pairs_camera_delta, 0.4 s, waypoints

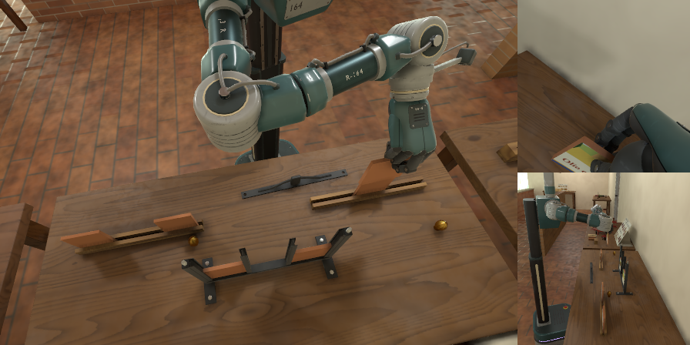R 291 -27 544, 2 51 86, 18 85 -50, 4, tips 15 37 124, 25 55 125, 6 56 125, -10 43 56, -22 42 51. Base. Camera 775, -3 -50 -87

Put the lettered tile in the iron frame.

position x=-133 y=+41 z=-55 rotation rx=-0.5 ry=-0.8 rz=+0.4 grip=-4 thumb thumb_x=+2 thumb_y=+18 thumb_z=-7 index index_x=-2 index_y=-10 index_z=-4 middle middle_x=+0 middle_y=-8 middle_z=-4 ring ring_x=+0 ring_y=+0 ring_z=+0 little little_x=+0 little_y=+0 little_z=+0
